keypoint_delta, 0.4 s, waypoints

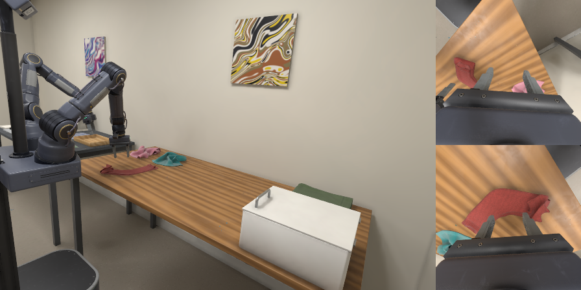R -551 435 1389, 7 99 8, -97 8 -24, 62. L -815 344 1571, 22 97 7, -25 -2 97, 66. Base. Camera 550, 2 23 97, 100 -8 0

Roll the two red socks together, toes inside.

R438515509517496472513503505 L479495518517499494500497491 B500500500
